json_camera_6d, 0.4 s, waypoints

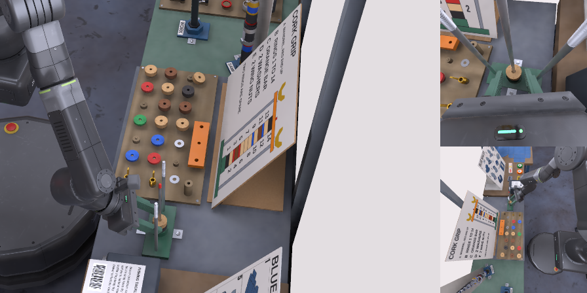R -145 160 1575, 65 37 67, 16 79 -60, 42. Base. Camera 1402, 7 -61 -79
{"arm": {"position": [-0.145, 0.160, 1.575], "rotation": [0.746, -0.493, -0.447, 0.163, 0.786, -0.596], "gripper": 0.042}, "base": [0.000, 0.000, 0.000]}

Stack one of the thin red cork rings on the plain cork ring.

{"arm": {"position": [-0.177, 0.108, 1.595], "rotation": [0.746, -0.493, -0.448, 0.163, 0.787, -0.596], "gripper": 0.042}, "base": [0.000, 0.000, 0.000]}
